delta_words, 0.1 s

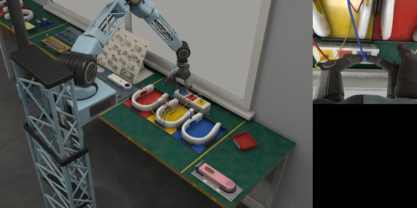R 153 1393 1906, 1 100 3, -71 -1 70, 9, tips 0 -18 158, 30 98 175, 0 14 160, -30 97 175. Base. Camera 1489, 0 62 78, 100 0 0

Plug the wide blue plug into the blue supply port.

R right 11 up 2 away 11 tipnear 3 tipleft 2 close 9t500503499i500501499m500496498r500502499 B500500500
